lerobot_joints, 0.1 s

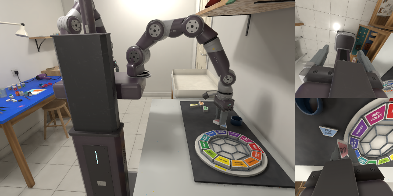R joints 105 43 31 77 1 30 -28, -48 -609 904, 1 1 -100, -98 -22 -1, 28. L joints -22 13 24 118 0 25 22, 343 71 1023, 0 0 -100, 0 -100 0, 94. Torso joints 794. Base. Camera -817 -339 1342, 92 11 -38, 11 -99 -4
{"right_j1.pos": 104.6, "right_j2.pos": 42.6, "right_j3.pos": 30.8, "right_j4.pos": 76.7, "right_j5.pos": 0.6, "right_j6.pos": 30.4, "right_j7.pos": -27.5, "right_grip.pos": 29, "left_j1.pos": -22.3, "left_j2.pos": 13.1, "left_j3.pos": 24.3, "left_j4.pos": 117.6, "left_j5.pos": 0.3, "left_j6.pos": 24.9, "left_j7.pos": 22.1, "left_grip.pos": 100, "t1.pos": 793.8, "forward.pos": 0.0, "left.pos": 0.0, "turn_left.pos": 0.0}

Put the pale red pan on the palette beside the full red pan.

{"right_j1.pos": 108.1, "right_j2.pos": 46.5, "right_j3.pos": 28.2, "right_j4.pos": 71.9, "right_j5.pos": 0.1, "right_j6.pos": 33.8, "right_j7.pos": -7.0, "right_grip.pos": 19, "left_j1.pos": -22.3, "left_j2.pos": 13.1, "left_j3.pos": 24.3, "left_j4.pos": 117.7, "left_j5.pos": 0.2, "left_j6.pos": 24.9, "left_j7.pos": 22.2, "left_grip.pos": 100, "t1.pos": 793.8, "forward.pos": -0.1, "left.pos": 0.0, "turn_left.pos": 0.0}
